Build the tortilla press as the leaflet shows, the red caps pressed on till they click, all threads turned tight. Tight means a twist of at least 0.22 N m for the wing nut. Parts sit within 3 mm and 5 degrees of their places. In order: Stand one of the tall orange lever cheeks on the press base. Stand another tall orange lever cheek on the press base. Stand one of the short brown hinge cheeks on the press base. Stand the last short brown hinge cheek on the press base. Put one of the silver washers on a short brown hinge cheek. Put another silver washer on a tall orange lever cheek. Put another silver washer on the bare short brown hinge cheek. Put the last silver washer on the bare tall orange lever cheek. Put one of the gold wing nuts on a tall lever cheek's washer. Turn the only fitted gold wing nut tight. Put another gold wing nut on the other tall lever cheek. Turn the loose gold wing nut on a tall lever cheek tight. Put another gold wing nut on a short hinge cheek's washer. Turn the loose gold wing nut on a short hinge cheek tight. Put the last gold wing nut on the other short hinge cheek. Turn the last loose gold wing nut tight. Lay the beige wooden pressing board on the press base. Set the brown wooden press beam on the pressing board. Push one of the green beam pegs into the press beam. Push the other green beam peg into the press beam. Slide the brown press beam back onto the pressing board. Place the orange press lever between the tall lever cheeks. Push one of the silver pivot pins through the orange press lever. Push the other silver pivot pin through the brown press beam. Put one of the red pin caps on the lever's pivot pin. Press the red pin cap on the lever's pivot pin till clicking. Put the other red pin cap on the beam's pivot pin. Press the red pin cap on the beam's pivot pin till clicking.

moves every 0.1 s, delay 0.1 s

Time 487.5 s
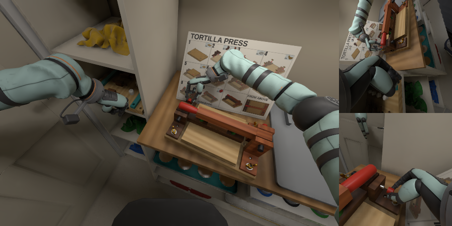C552 R524605353475585453412500547004t513527604i513550606m506538553e591565301 L462590322480596517405485473000t517463568i515460605m505463562e382548281

L550509492507531505500
L549509492508530503500
L549510493508530503500
L548510494508531502500
L547510494508530500500
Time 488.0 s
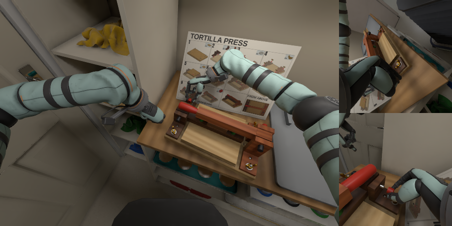C552 R524605353475585453412500547004t513527604i513550606m506538553e591564301 L490596320488591540407475528000t517463568i515460605m505463562e404558300

L536512500506522500500
L523514508504511499500
L510510507502504499500
L502503502
hold
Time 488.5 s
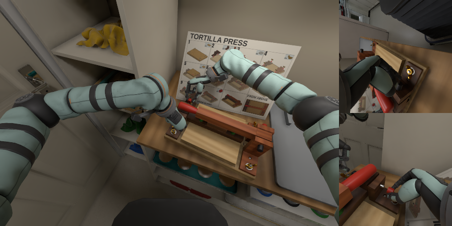C552 R524605353475585453412500547004t513527604i513550606m506538553e591564301 L508603321503586551422470555000t517463568i515460605m505463562e419566305

hold
hold
hold
L499499500
R498498499 L498499500
hold
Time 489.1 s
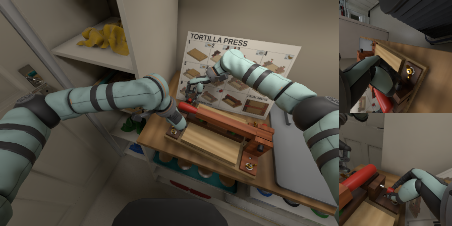C552 R524605353475585453412500547004t513527604i513550606m506538553e591564301 L508604322503586551422470555000t517463568i515460605m505463562e419566305

hold
hold
R498499495 L501499502
R497499492 L503499505
R498499494 L503498504
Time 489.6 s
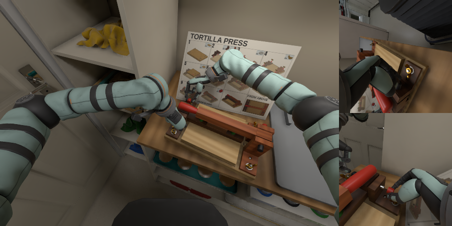C552 R523605353475585453412500547004t513527604i513550606m506538553e591565301 L508604322503586551422470555000t517463568i515460605m505463562e419566305

L502498503
L501499502
hold
R499498499
Li499499500
